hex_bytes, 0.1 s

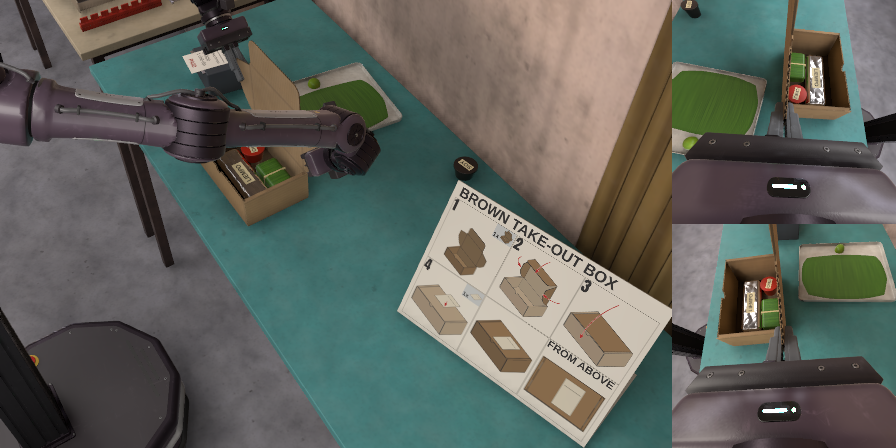R -45 1090 1097, -40 67 63, 85 0 53, 2. L -216 1091 1360, 40 67 -63, -84 0 -54, 2. Base. Camera 1254, 0 77 64, 100 0 0

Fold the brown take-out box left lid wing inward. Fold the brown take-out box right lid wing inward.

800800800800800800FFF800800800800800800FFF800800800
